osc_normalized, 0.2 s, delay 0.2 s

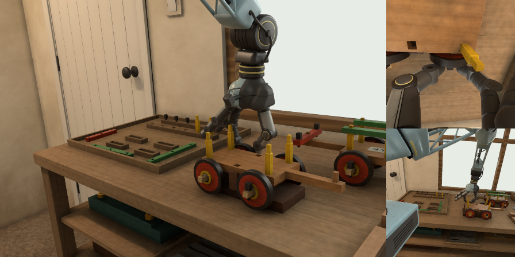R 762 -300 896, 0 9 -100, -12 99 8, 22, tips 0 -24 176, 30 123 158, 0 22 178, -30 123 158. Camera 123 -890 1181, 60 76 -26, 77 -63 -6

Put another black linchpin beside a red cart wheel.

[0.039, 0.062, 0.109, 0.000, 0.000, 0.000, 0.71, 0.000, 0.000, 0.000, 0.000, 0.003, -0.006, 0.000, 0.000, 0.000, 0.000, 0.000, 0.000]
